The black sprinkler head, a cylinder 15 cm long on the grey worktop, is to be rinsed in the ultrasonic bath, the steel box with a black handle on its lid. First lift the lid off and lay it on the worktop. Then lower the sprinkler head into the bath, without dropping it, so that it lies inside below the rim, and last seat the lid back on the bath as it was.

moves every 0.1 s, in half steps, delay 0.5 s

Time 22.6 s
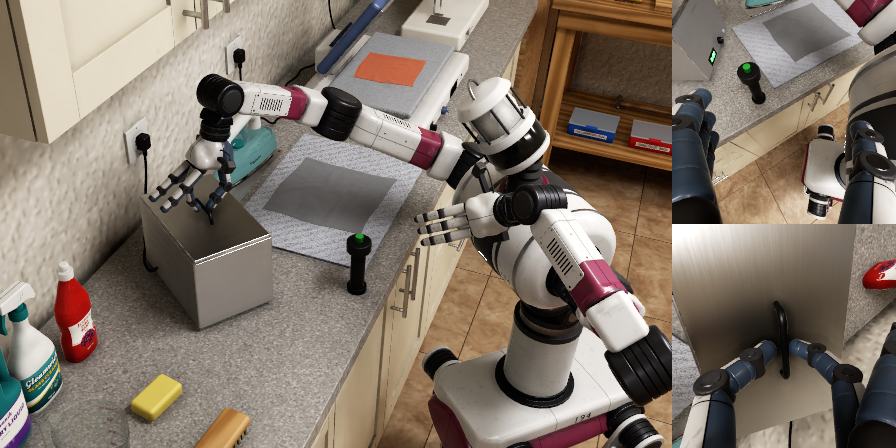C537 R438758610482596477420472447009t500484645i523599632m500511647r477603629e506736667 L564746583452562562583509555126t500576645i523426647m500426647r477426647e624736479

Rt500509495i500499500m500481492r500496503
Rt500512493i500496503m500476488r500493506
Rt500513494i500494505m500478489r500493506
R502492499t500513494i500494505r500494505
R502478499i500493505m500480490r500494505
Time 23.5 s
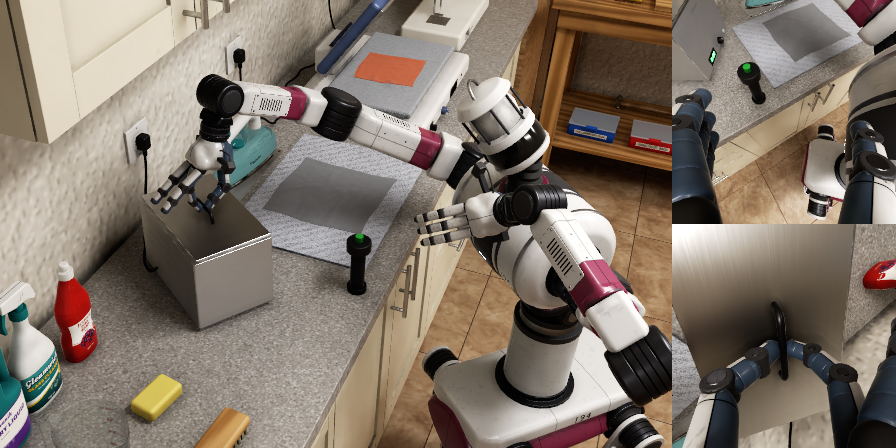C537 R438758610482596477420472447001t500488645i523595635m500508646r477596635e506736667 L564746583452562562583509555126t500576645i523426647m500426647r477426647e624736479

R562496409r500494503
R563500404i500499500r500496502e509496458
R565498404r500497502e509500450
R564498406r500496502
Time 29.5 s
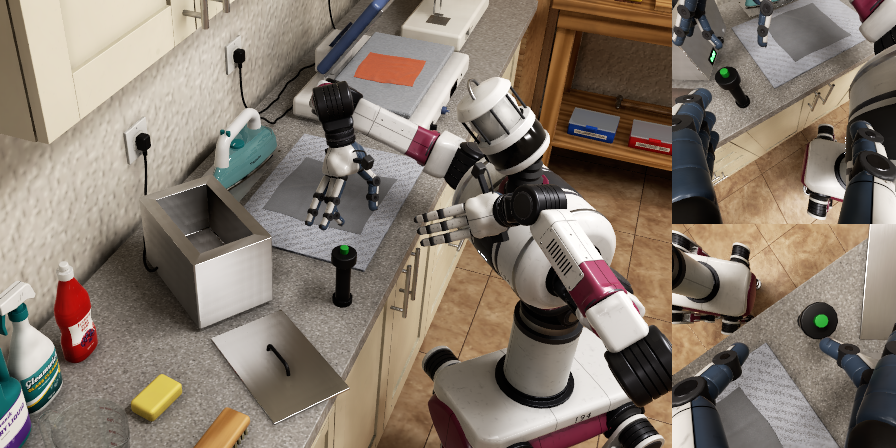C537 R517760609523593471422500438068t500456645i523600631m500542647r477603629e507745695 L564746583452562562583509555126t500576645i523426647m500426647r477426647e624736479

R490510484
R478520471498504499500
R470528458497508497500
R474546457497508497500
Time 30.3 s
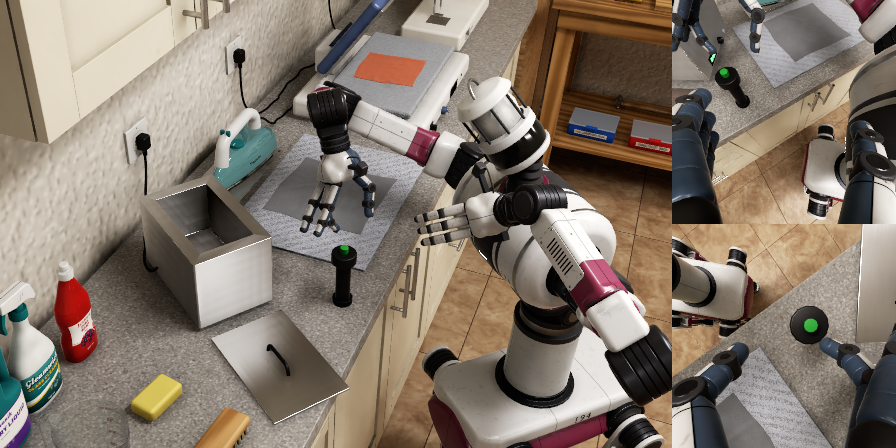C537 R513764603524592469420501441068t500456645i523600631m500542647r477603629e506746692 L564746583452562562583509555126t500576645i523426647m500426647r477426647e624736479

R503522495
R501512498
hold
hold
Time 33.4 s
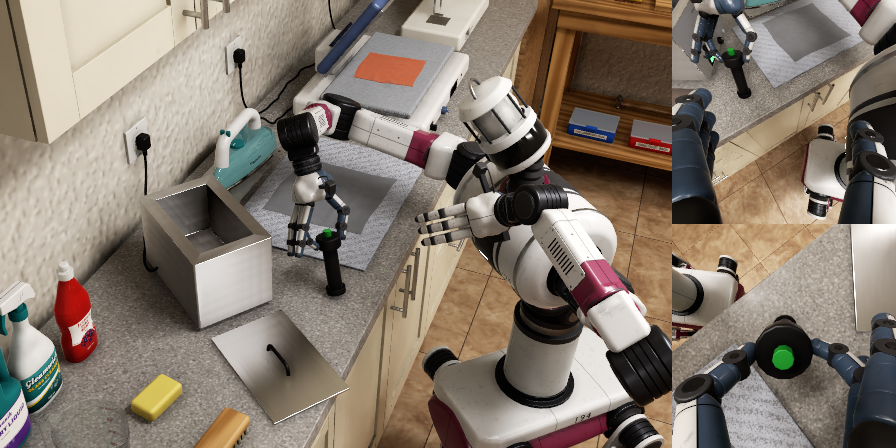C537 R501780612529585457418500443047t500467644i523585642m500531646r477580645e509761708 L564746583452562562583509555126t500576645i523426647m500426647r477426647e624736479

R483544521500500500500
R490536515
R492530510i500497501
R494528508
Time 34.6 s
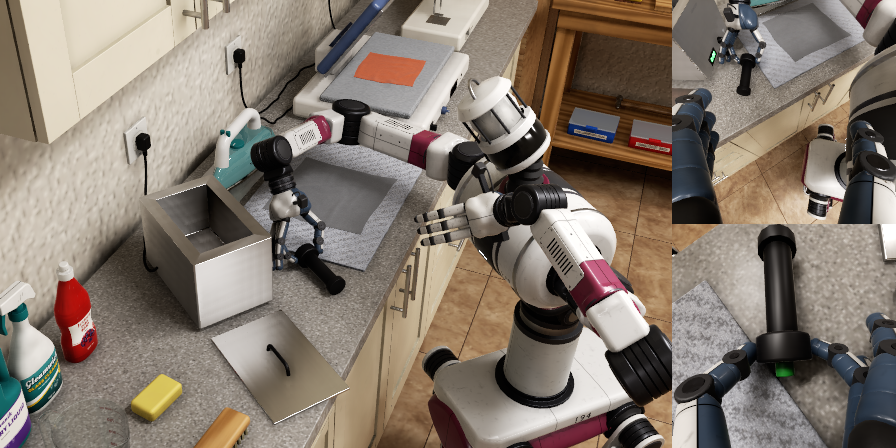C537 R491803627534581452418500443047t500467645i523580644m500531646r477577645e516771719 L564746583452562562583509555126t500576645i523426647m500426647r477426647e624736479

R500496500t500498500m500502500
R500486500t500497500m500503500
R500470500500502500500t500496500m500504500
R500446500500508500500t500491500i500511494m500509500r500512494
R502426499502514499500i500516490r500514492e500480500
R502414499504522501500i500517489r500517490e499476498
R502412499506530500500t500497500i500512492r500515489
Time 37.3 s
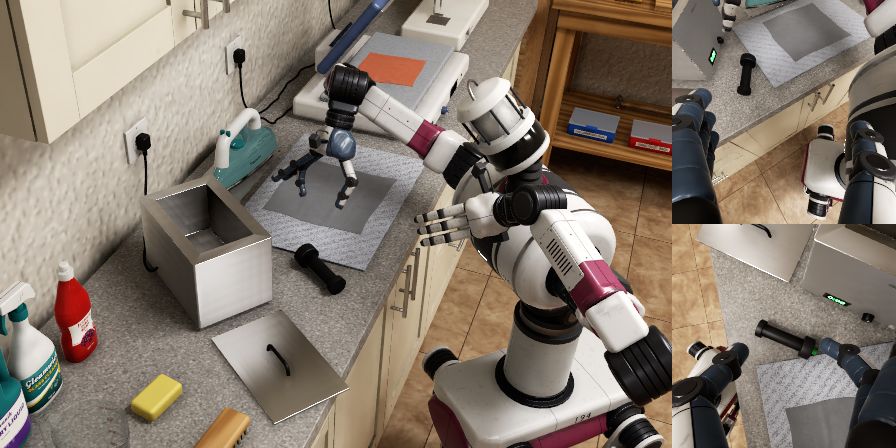C537 R499759616476590463415499553068t500456645i523602630m500542646r477602630e515742710 L564746583452562562583509555126t500576645i523426647m500426647r477426647e624736479

R502544499502520501500e492504486
R500530500502514499500e494504491
hold
R500504500
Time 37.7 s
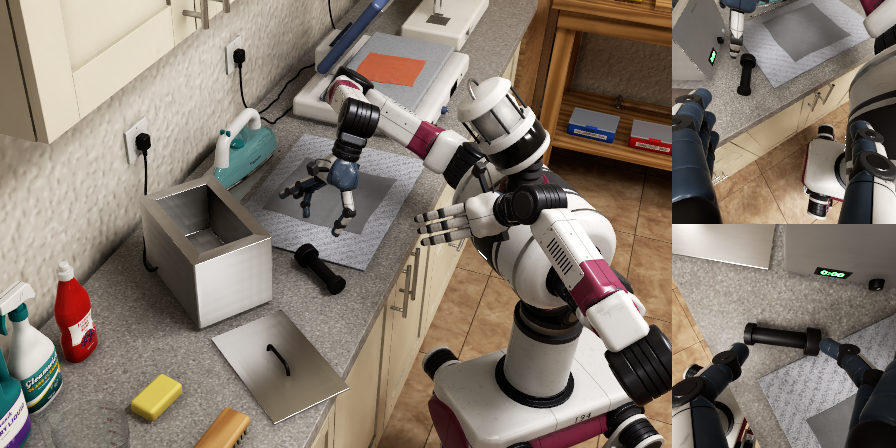C537 R500776616467591474432497573068t500456645i523603629m500542646r477602630e513745708 L564746583452562562583509555126t500576645i523426647m500426647r477426647e624736479

hold
hold
Rt500499500
Rt500490501m500510501
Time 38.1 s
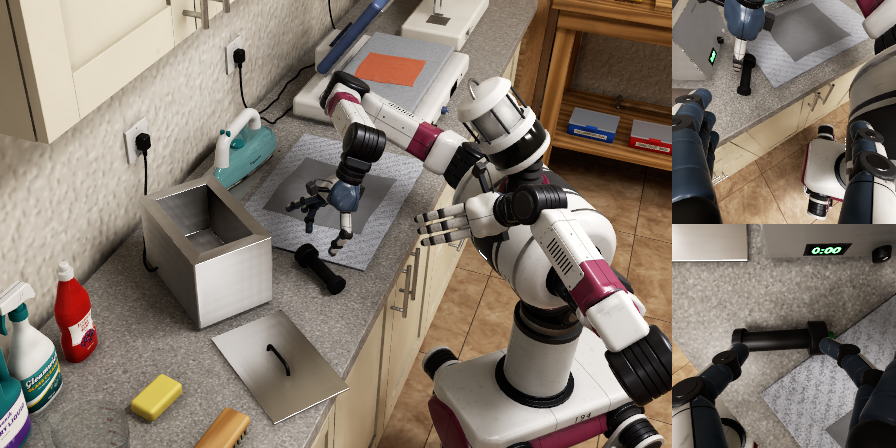C537 R500784616464591480443495582068t500456645i523603629m500542646r477602630e511746705 L564746582452562562583509555126t500576645i523426647m500426647r477426647e624736479

Rt500470497m500530498r500501499
Rt500453489m500549490
Rt500451482m500548484
Rt500463481
Rm500517488r500501498
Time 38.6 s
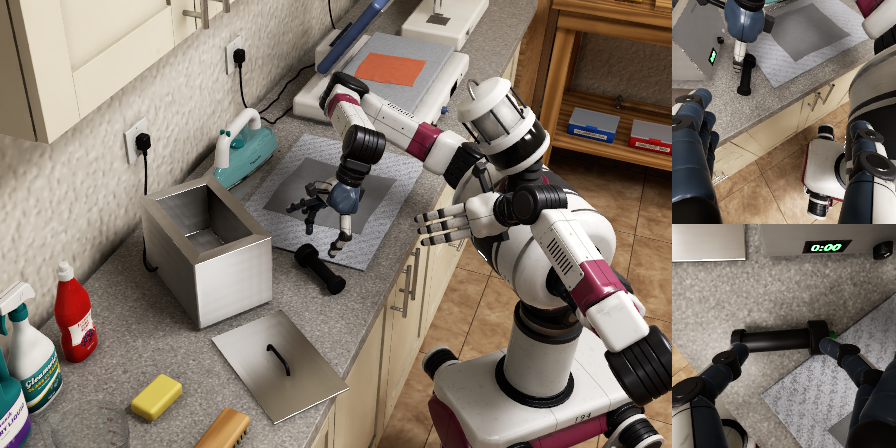C537 R500785616464591480443495582069t500456645i523603629m500542646r477602630e511746705 L564746583452562562583509555126t500576645i523426647m500426647r477426647e624736479

Rr500501498
Rr500501498
Rt500494494
Rt500499498i500499500m500499500
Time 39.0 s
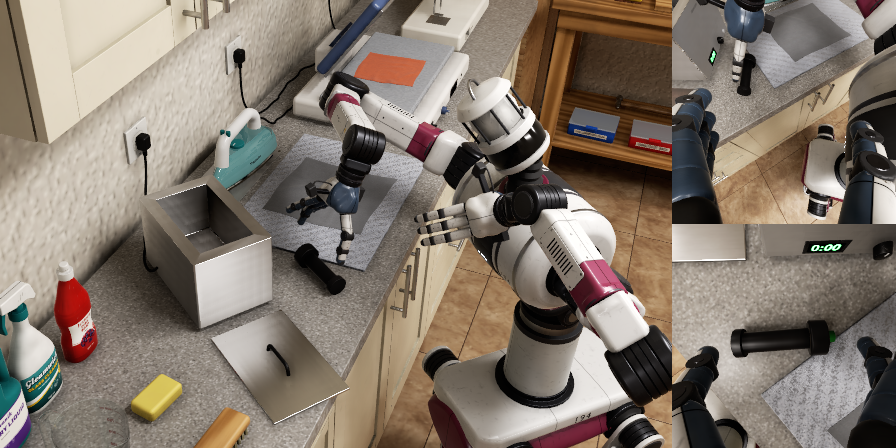C537 R500785616464591480443495582126t500412636i523603629m500591637r477602630e511746705 L564746583452562562583509555126t500576645i523426647m500426647r477426647e624736479

R500506500t500504504i500489506m500494504r500493502
R500518500i500489507r500493503
R498538501500498500500t500504504i500496502m500494503r500493502
R498560501t500506505i500496502m500494503r500501498
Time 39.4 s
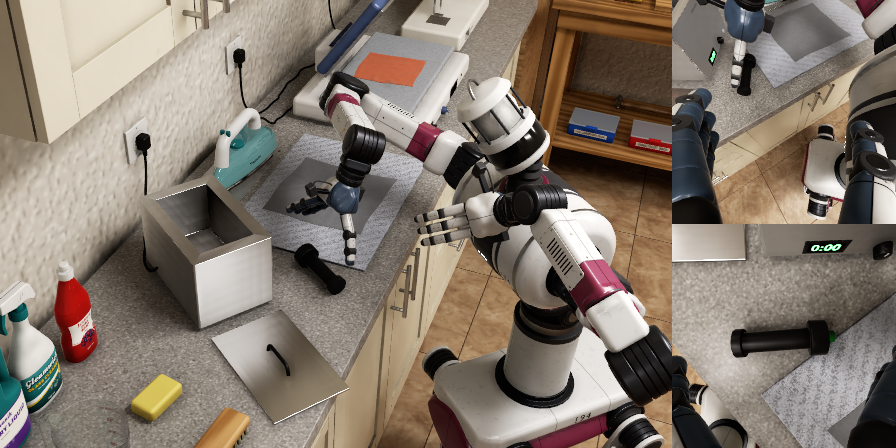C537 R500785616464591480443495582126t500400627i523603629m500602629r477599633e511746705 L564746583452562562583509555126t500576645i523426647m500426647r477426647e624736479

R498570501t500503502i500502498m500499500r500500499
R498564501501498502500t500505504i500499501m500500501r500497502
R500548500i500498501m500498502r500499501e494526502
R500532500500500500500t500505504m500495503r500499501
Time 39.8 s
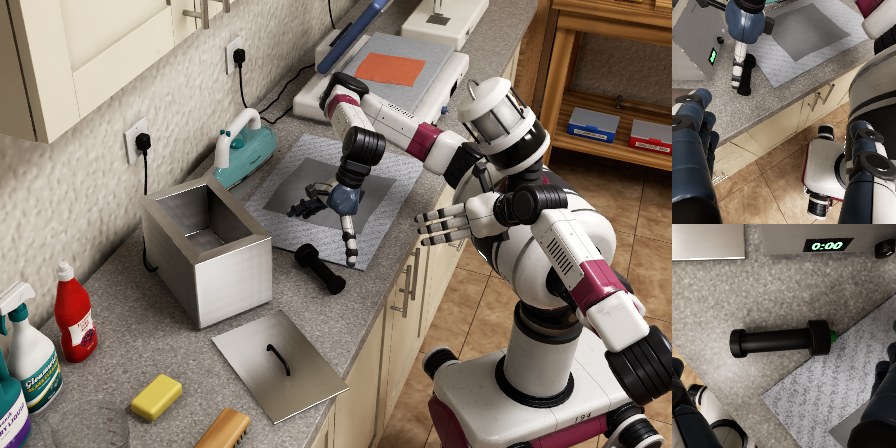C537 R499787616464591480443495582126t500401629i523593635m500597632r477592636e511747706 L564746583452562562583509555126t500576645i523426647m500426647r477426647e624736479

R500518500t500501501i500498501m500497501r500501499
Rt500505503i500498501m500499500r500497501
Rt500499499i500500499r500500499
Ri500500499
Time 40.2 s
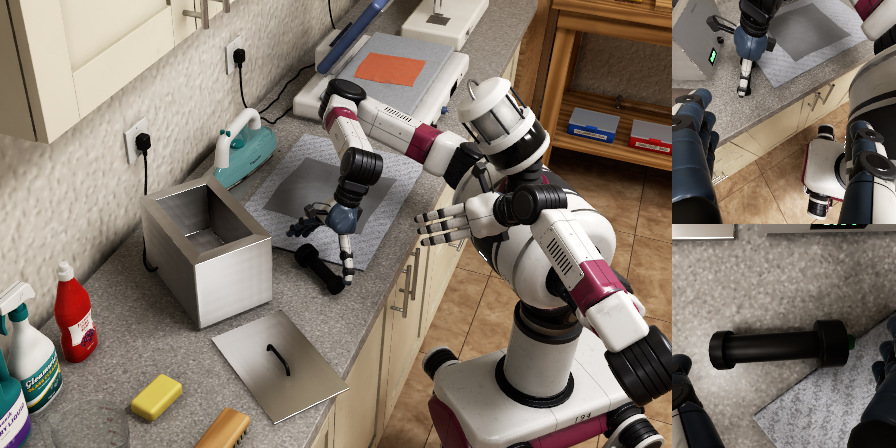C537 R499801616464591480441494581126t500406632i523594634m500594634r477591636e510753707 L564746583452562562583509555126t500576645i523426647m500426647r477426647e624736479

Rt500499499i500500501r500501500
Rt500508506i500491507m500492506r500492506
Rt500510508i500489508m500489508r500490508
Rt500510507i500487508m500489508r500488508
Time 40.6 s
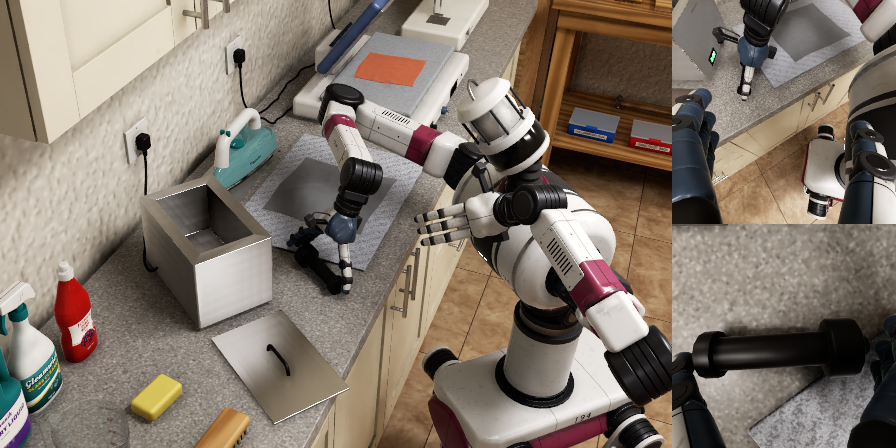C537 R499804616464591480442495581126t500410635i523590636m500590636r477589636e510754707 L564746583452562562583509555126t500576645i523426647m500426647r477426647e624736479

Rt500499499i500488507m500492505r500488507
Ri500489504m500500499r500487504
Ri500489503r500488503
Ri500489501r500489501
Ri500494500r500493500
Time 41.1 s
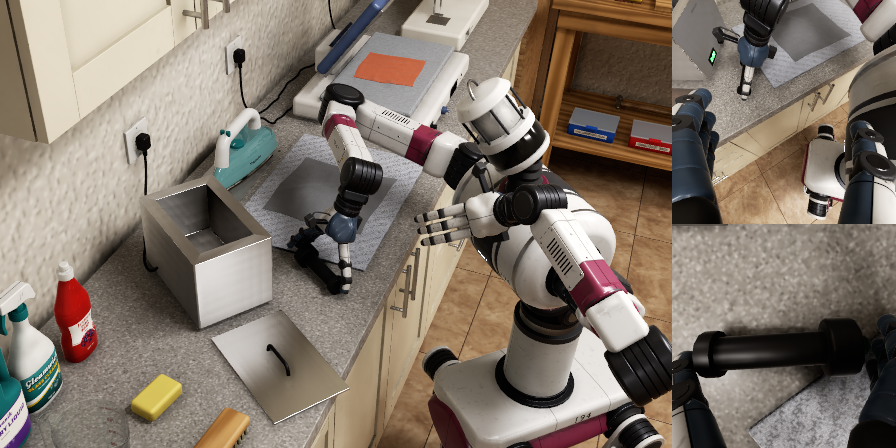C537 R499804616464591480442495581126t500413638i523583641m500585640r477584641e510754707 L564746583452562562583509555126t500576645i523426647m500426647r477426647e624736479

Ri500501500r500493501
Ri500499500r500498501
Rt500508505i500494502m500496502r500494503
Rt500510506i500491502r500492503
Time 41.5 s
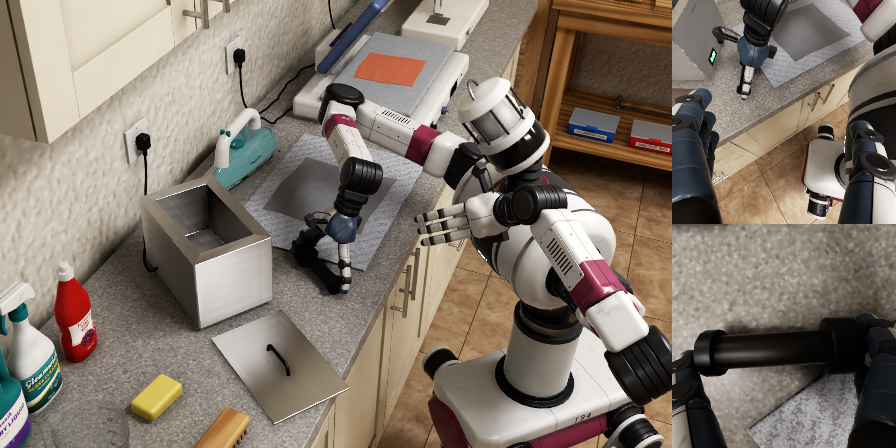C537 R499804616464591480442494581126t500412637i523570647m500585640r477571646e510754707 L564746583452562562583509555126t500576645i523426647m500426647r477426647e624736479

Rt500510506m500495503r500491503
Rt500510505i500490502m500495503r500489502
Ri500489502
Rt500510505r500489502
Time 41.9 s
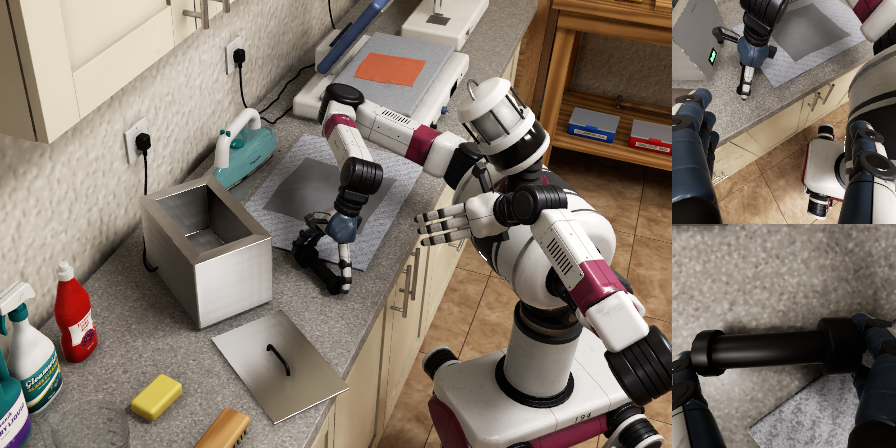C537 R499804616464591481442494581126t500411636i523568646m500585639r477568646e510754706 L564746583452562562583509555126t500576645i523426647m500426647r477426647e624736479

Rt500510505i500488502m500495502r500489502
R499496498t500511505i500487502r500488502
R499484498t500512506m500494502
R498460499
R500434500t500514507i500487502m500495502r500489502
R500414500498500499500
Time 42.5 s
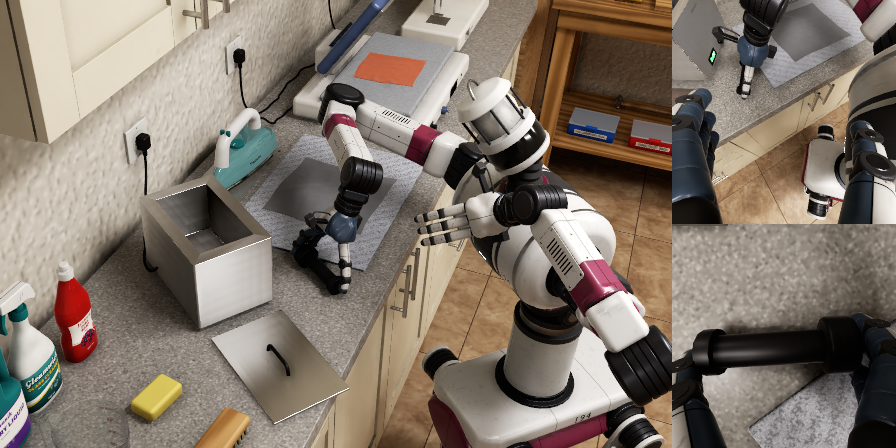C537 R499804616464591481442494581126t500414638i523567646m500582642r477567646e510754706 L564746583452562562583509555126t500576645i523426647m500426647r477426647e624736479

R498402499t500516508i500486503m500494503r500488502e509464494
R494398500e507464486
R487396499501502502500t500518508i500485503m500493503r500487502e506460484
R474400497e507458480
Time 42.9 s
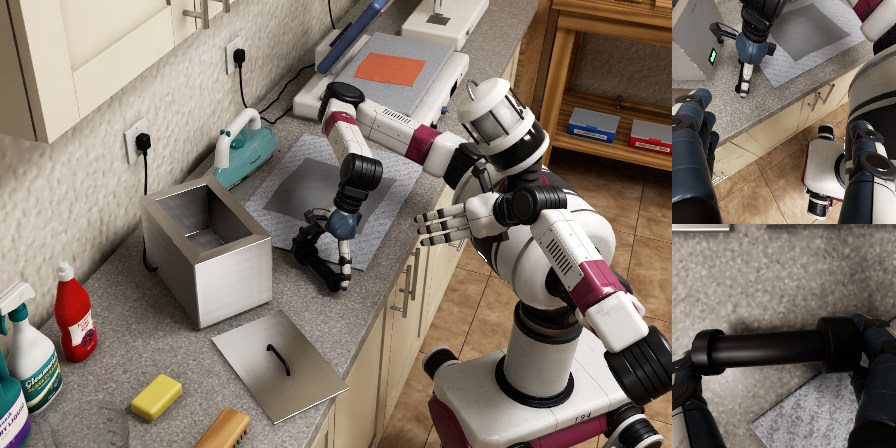C537 R499798616464591480441495581126t500414638i523566646m500581642r477566646e511750706 L564746583452562562583509555126t500576645i523426647m500426647r477426647e624736479

R461406494t500519509i500483503m500492504r500485503e504462478
R445414494e501470473
R430428492500502500500e495478466
R414444490e494486469
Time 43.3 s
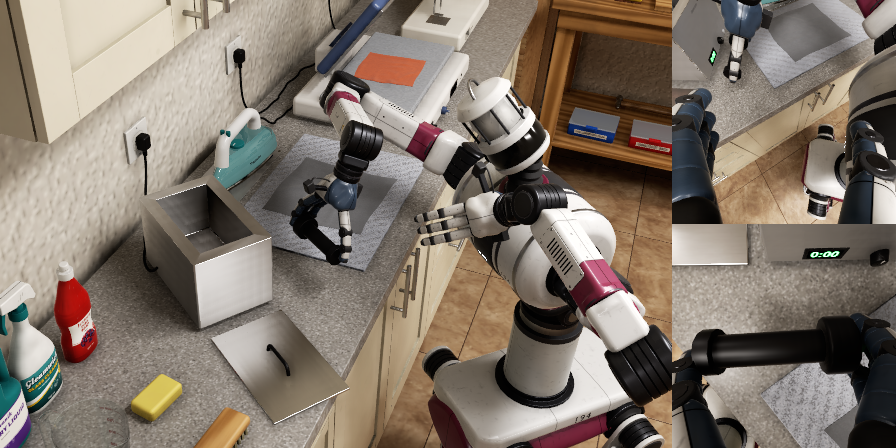C537 R498777616465591479442496581126t500414638i523566646m500581642r477566646e512742705 L564746583452562562583509555126t500576645i523426647m500426647r477426647e624736479

R406462490499502502500e491492467
R397478488e490492461
R395490487e487500460
R395496487499502504500e486500454
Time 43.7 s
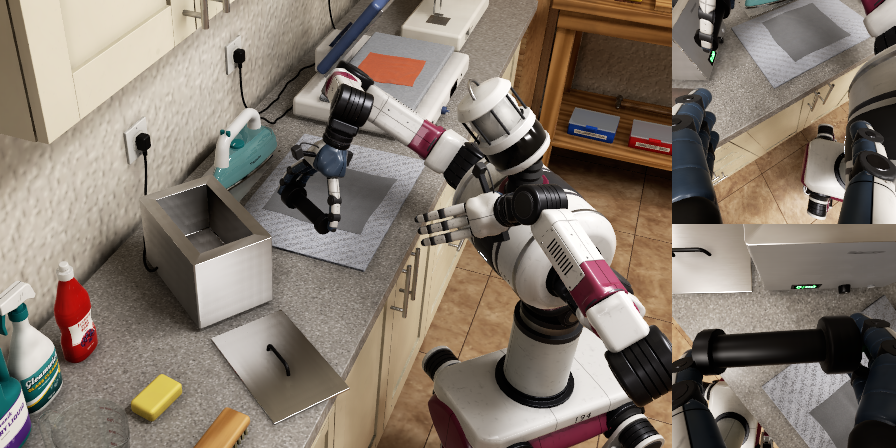C537 R488757615464591480442496581126t500414638i523566646m500581642r477566647e513735699 L564746582452562562583509555126t500576645i523426647m500426647r477426647e624736479

R393500487e487502450
R400500490t500518508i500482503e487500445
R411502491e489500443
R429504490e493500452
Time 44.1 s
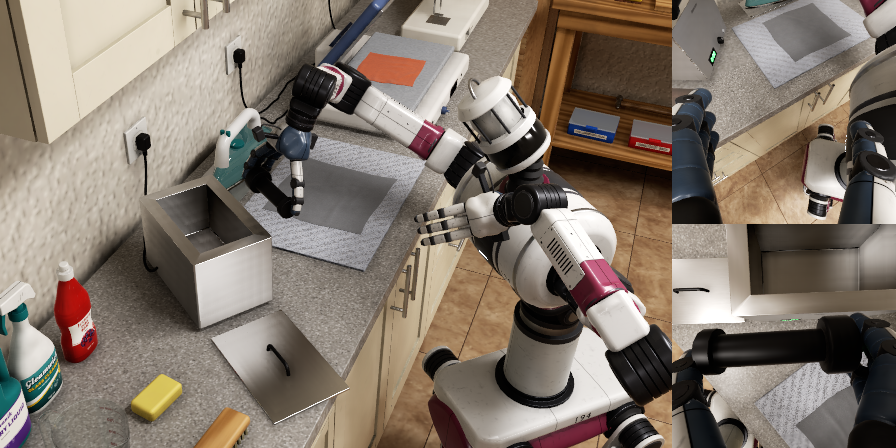C537 R468750613465591479443496582126t500414638i523566646m500581642r477566647e510734690 L564746583452562562583509555126t500576645i523426647m500426647r477426647e624736479

R450502493501502504500e496500462
R474500497
R489502499
hold
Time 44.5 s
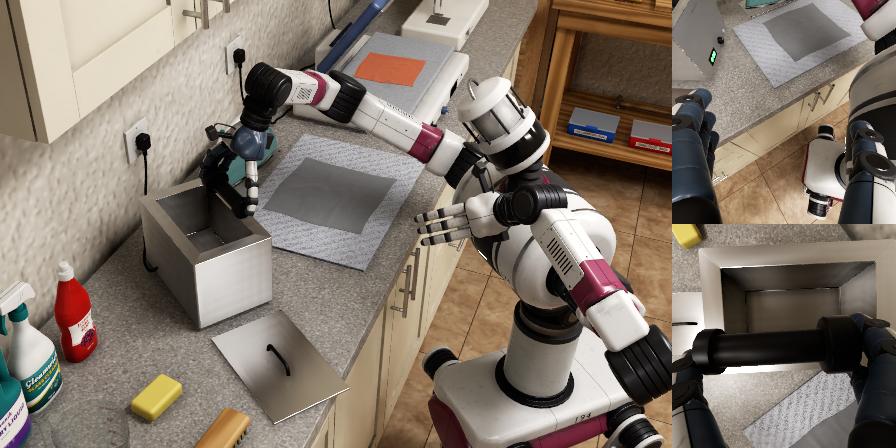C537 R447749611464591479443496582126t500414638i523566646m500581642r477566647e508734678 L564746583452562562583509555126t500576645i523426647m500426647r477426647e624736479

hold
R500502500
R499512498
R498528499501502498500t500516507i500481503m500493503
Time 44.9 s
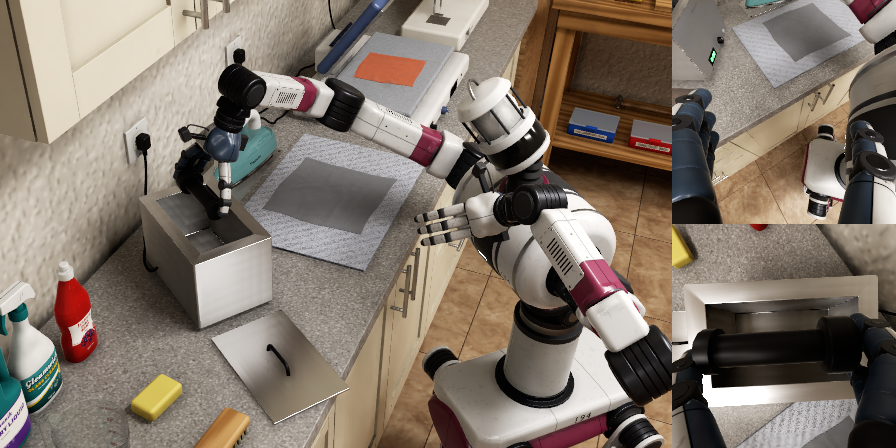C537 R438749609463591480444495583126t500415638i523566646m500581642r477566647e507734673 L564746583452562562583509555126t500576645i523426647m500426647r477426647e624736479

R495550497503502495500
R495566495505502495500
R492574494506502492500
R492576494507500488500e488534487
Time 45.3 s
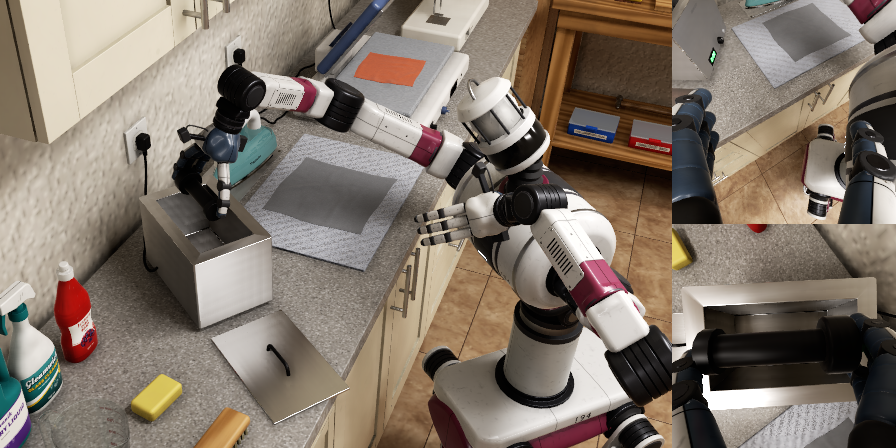C537 R438750609462591480444495583126t500415638i523566646m500581642r477566647e507734674 L564746583452562562583509555126t500576645i523426647m500426647r477426647e624736479

R495576495507500488500e485536483
R495576497509500487500e489534480
R495570497509500487500
R497564497507502488500
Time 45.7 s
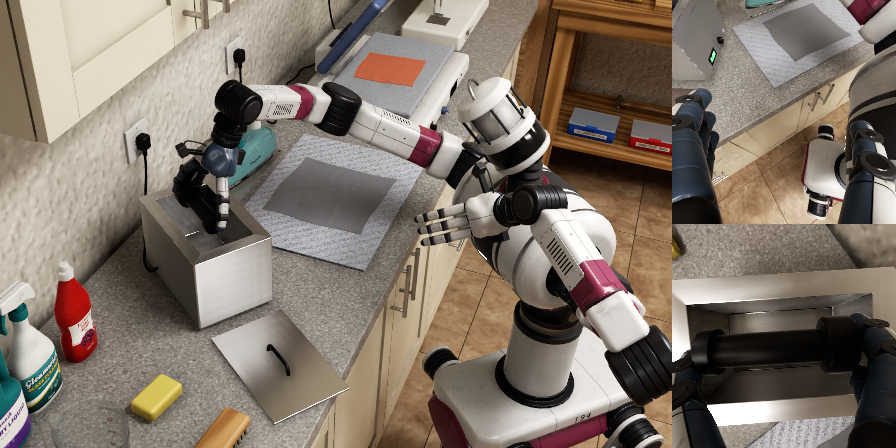C537 R437761609465592483445495583126t500414638i523566647m500581642r477565647e505739674 L564746583452562562583509555126t500576645i523426647m500426647r477426647e624736479

R499550498506502492500
R500534500503500495500
R500522500
R501516502
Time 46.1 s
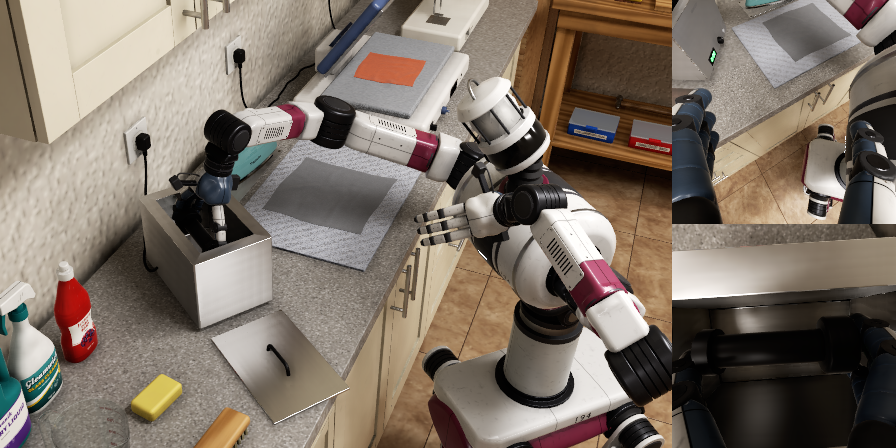C537 R436778608474596489445495583126t500414638i523566647m500581642r477565647e502746669 L564746583452562562583509555126t500576645i523426647m500426647r477426647e624736479

R501510502
hold
hold
R498506501t500508504i500490502m500497501r500493501
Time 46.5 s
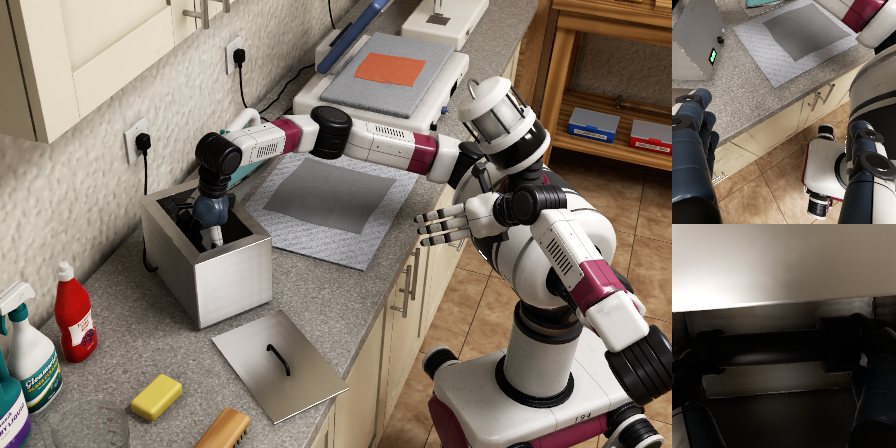C537 R435788608480598492445495583126t500414638i523566647m500580642r477565647e502749668 L564746583452562562583509555126t500576645i523426647m500426647r477426647e624736479

R498504501t500501500i500501500m500500501r500500501
Rt500499500i500502500m500502499r500502500
R500500500t500498500i500503500m500503498r500503500
Rt500497499i500503500m500503497r500503500
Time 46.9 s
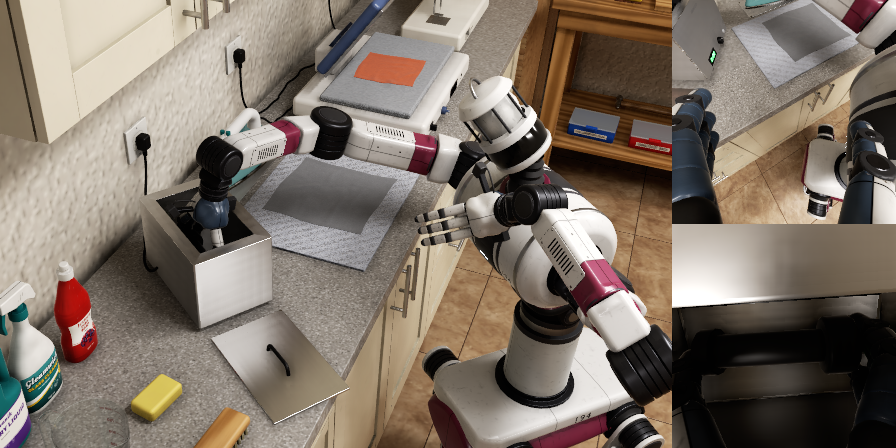C537 R436788608479597492445495583126t500414638i523566647m500581642r477565647e502749668 L564746582452562562583509555126t500576645i523426647m500426647r477426647e624736479

R501496502t500497498i500511497m500508494r500512497
R499496502t500493494i500520491m500518489r500521490
R500494500t500496497i500518491m500514492
R500488500501500502500t500498499m500507496
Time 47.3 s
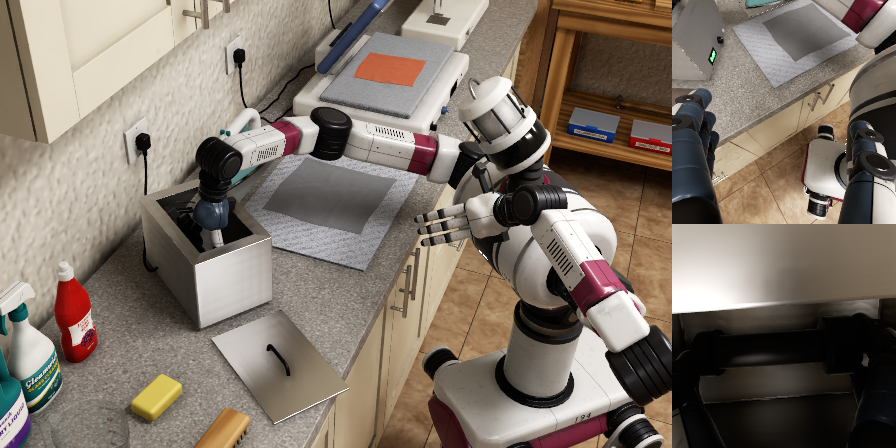C537 R435789607479598492445495583126t500411636i523569646m500583641r477568647e501749668 L564746583452562562583509555126t500576645i523426647m500426647r477426647e624736479

R500476500499500504500t500501501m500497501
R501456502495500505500t500502502m500494503r500501499e502488508
R501438502494500508500t500502501m500493503
R503428503493500512500m500495503
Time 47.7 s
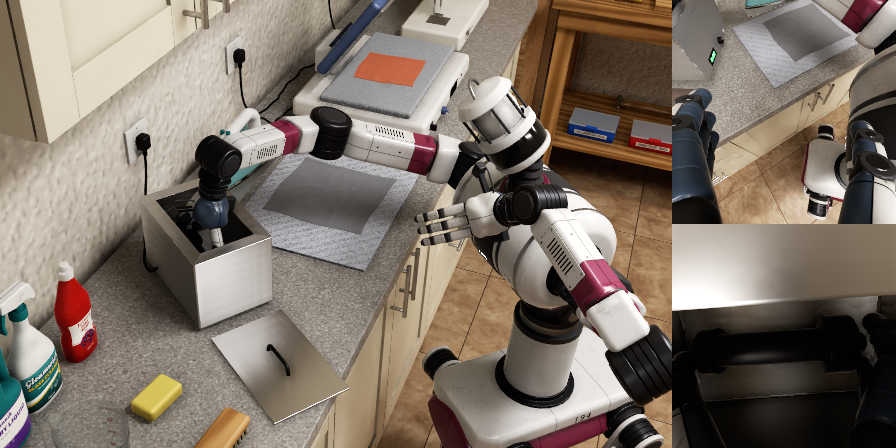C537 R435788608480598492445495583126t500407633i523585640m500598632r477585640e502749668 L564746583452562562583509555126t500576645i523426647m500426647r477426647e624736479

R507420502492498515500
R507420504491498513500
R508422506492500510500e512474513
R508426506494500508500e510476506
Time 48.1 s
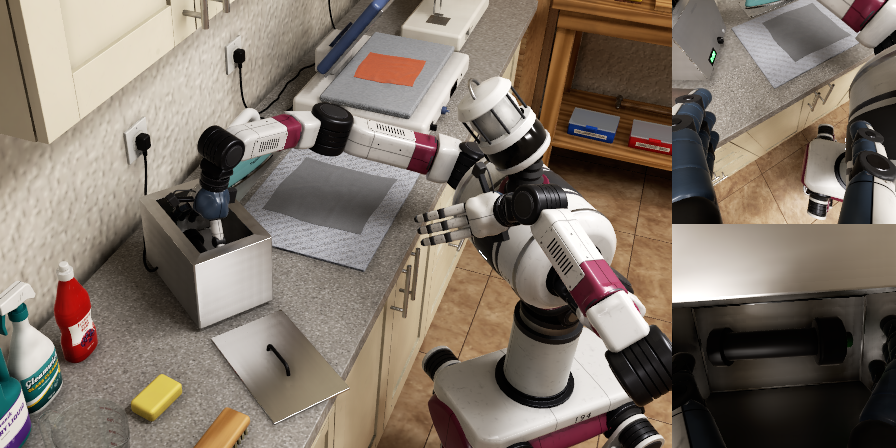C537 R435779608475596489445495583126t500408634i523590637m500593635r477589637e502746669 L564746583452562562583509555126t500576645i523426647m500426647r477426647e624736479

R507430504496500507500
R505448503497500505500
R504468501
R501486502498500501500
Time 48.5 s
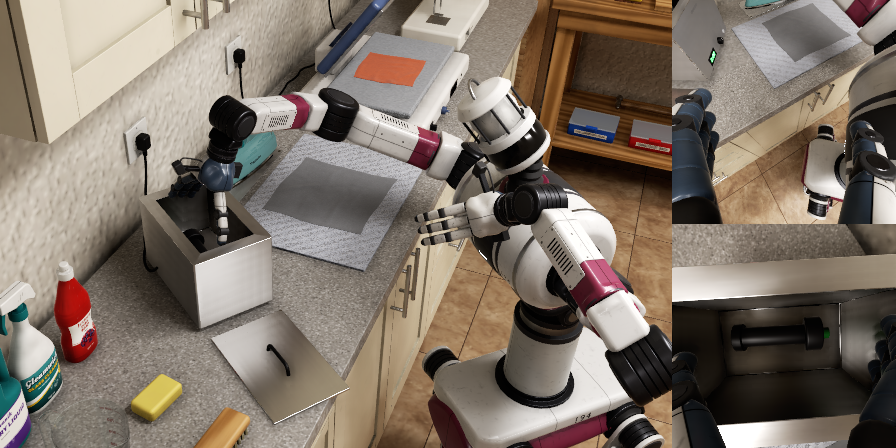C537 R437762609466593484445495583126t500409634i523590637m500590636r477589637e505739673 L564746583452562562583509555126t500576645i523426647m500426647r477426647e624736479

hold
hold
hold
Rt500501501m500499501r500501499
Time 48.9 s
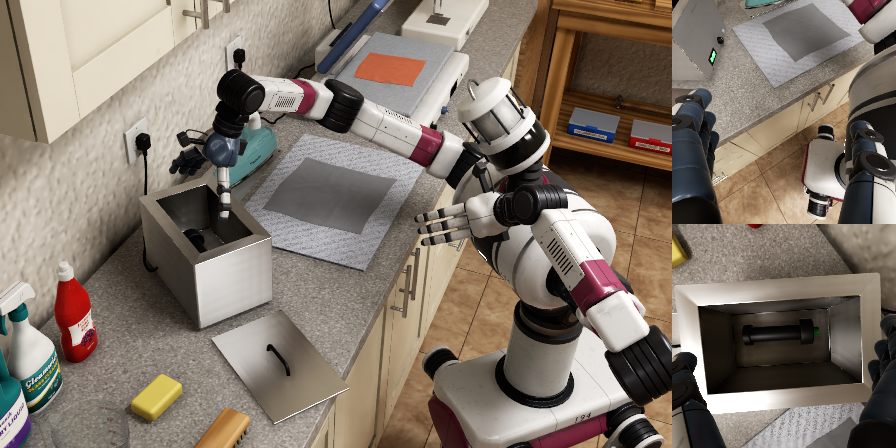C537 R438751609463591481445495583126t500409634i523590637m500590636r477589637e507734673 L564746583452562562583509555126t500576645i523426647m500426647r477426647e624736479

Rt500505504i500504498m500495504r500505498
Rt500510507i500508496m500490507r500506497
Rt500514509i500509495m500486509r500508496
Rt500513508i500509494m500488507r500509494
hold
Ri500504497m500496502
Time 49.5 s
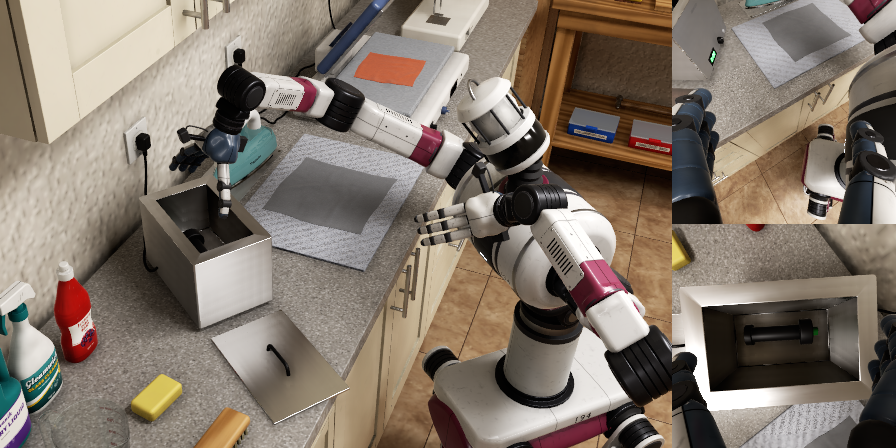C537 R438750610463591481445495583126t500409635i523590637m500590637r477589637e507734673 L564746583452562562583509555126t500576645i523426647m500426647r477426647e624736479

hold
hold
R508500492502496501500t500509500m500491500
R515500479502490501500t500512500m500488500
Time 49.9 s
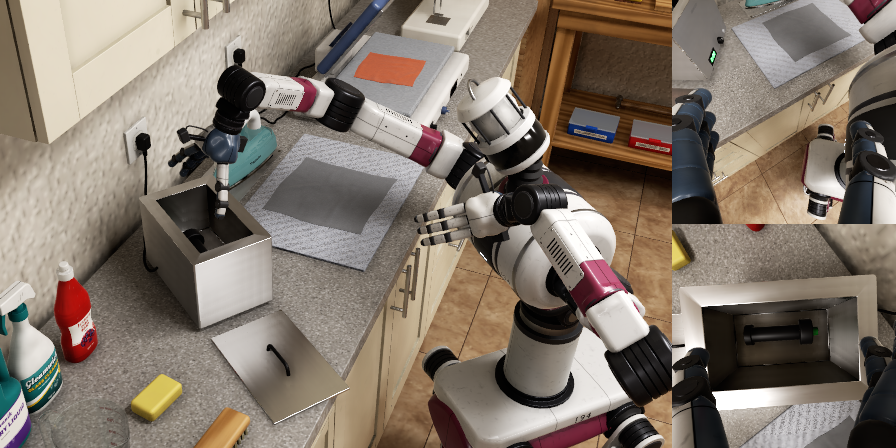C537 R438750610463591481445495583126t500421643i523600631m500577645r477599631e507734673 L564746583452562562583509555126t500576645i523426647m500426647r477426647e624736479

R527500462505482503500m500489500
R540500448507474502500t500509499m500489499e499502482
R549500435509468504500t500508500m500489500
R553500428509464504500t500507500m500489500
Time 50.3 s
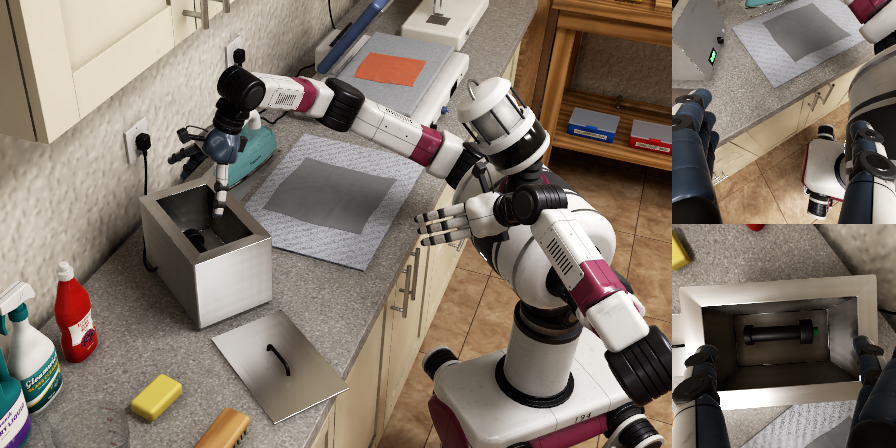C537 R438750609463591481445495583126t500425645i523603629m500574647r477602629e507733673 L564746583452562562583509555126t500576645i523426647m500426647r477426647e624736479

R555500425509464504500t500506500m500488500
R555500425509464504500t500507499m500488500e504498460
R555500425509464504500t500507499m500488500
R555502427509464504500t500508499m500488500
